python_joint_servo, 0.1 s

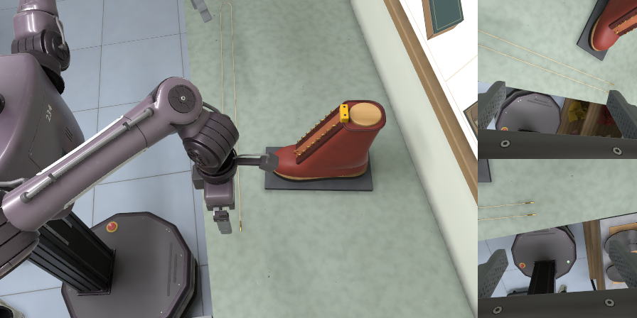R joints 148 21 -131 93 -75 52 149, 490 -146 362, 0 0 -100, 0 -100 0, 110. L joints 13 115 9 108 -77 40 140, 434 382 370, 31 -29 -91, 29 -88 38, 110. Torso joints 713. Base. Camera 565 -500 1103, -5 51 -86, 100 -3 -8
right.servo_j([2.583, 0.361, -2.290, 1.620, -1.303, 0.904, 2.601])
right.gripper.move(0.110)
left.servo_j([0.233, 2.002, 0.162, 1.880, -1.340, 0.692, 2.437])
left.gripper.move(0.110)
torso.move(0.713)
base.move(0.000, 0.000, 0.000)

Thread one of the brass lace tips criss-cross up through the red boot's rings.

right.servo_j([2.583, 0.360, -2.292, 1.618, -1.303, 0.904, 2.600])
left.servo_j([0.401, 1.859, 0.023, 1.921, -1.320, 0.648, 2.460])
